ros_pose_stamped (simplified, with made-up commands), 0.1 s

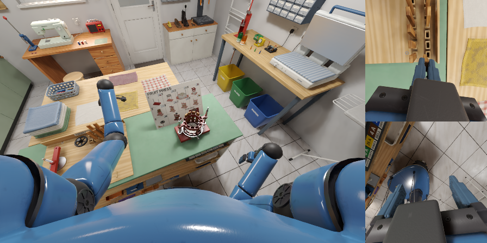R 300 -399 950, 0 0 -100, -34 -94 0, 94. L 591 491 1064, -9 34 -94, 98 18 -3, 9. Base. Camera 101 1 1704, 56 1 -83, 1 -100 0
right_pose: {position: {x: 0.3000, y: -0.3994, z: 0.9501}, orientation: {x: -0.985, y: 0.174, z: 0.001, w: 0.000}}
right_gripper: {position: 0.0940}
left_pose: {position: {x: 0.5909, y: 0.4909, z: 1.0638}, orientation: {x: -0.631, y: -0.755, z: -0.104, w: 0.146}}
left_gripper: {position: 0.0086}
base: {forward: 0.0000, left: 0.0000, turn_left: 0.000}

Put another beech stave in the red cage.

right_pose: {position: {x: 0.3000, y: -0.3997, z: 0.9499}, orientation: {x: -0.985, y: 0.174, z: 0.001, w: 0.001}}
left_pose: {position: {x: 0.6049, y: 0.4287, z: 1.0633}, orientation: {x: -0.689, y: -0.702, z: -0.103, w: 0.145}}
left_gripper: {position: 0.0000}
base: {forward: -0.0002, left: 0.0001, turn_left: 0.000}
